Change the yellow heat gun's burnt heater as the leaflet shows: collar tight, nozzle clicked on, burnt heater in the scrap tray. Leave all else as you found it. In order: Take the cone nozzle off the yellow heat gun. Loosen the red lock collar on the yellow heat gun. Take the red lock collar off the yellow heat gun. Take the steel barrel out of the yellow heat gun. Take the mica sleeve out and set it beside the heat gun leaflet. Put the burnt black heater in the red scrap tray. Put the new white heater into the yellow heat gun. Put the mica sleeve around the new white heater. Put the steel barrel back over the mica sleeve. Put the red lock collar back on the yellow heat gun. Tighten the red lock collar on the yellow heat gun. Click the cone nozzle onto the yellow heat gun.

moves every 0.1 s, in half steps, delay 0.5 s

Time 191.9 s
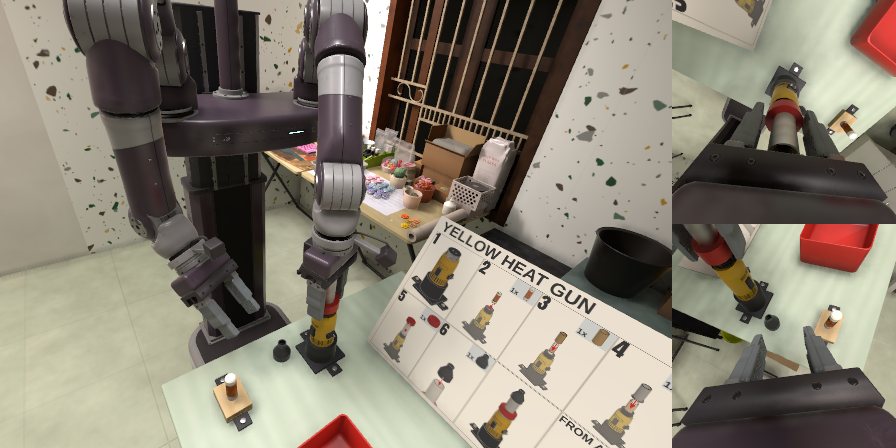C531 R472618352564573475464500407053e434506367 L507607356500600500438500421055e501502406

L500498502500500500460
L500498502500500500460
L500498502500500500490
L500498502500492500490
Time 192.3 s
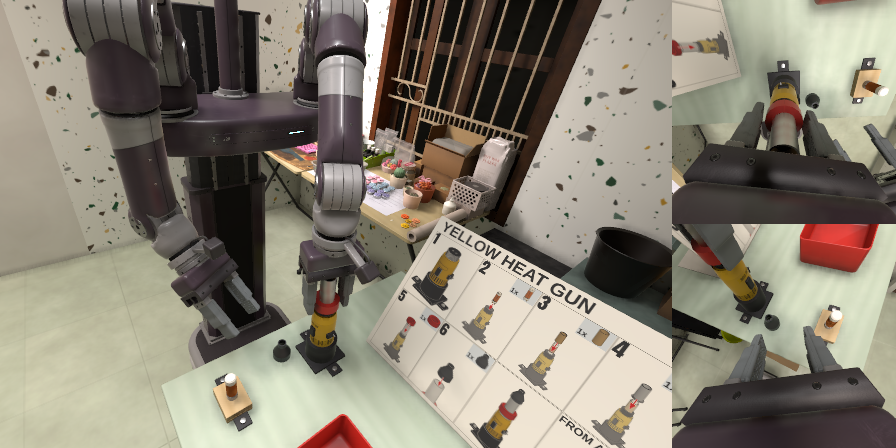C531 R472618352564573475464500407053e434506367 L507607356500600500408500460055e501502406

L500496502500454500490
L500496502500412500500
L500496502500392500500
L500496502500390498500
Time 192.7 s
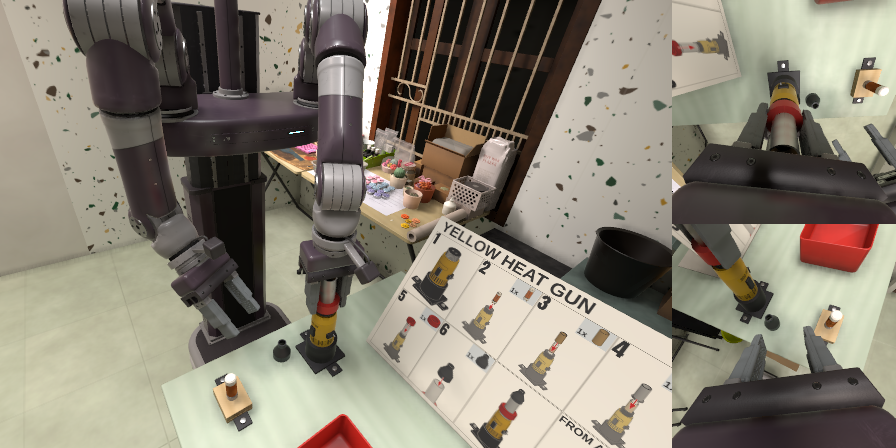C531 R472618352564573475464500407053e434506367 L507607356500600500408500461045e501502406

L500496502500390498500
L500496502500390498500
L501496504500390498500
L501496504502388498500
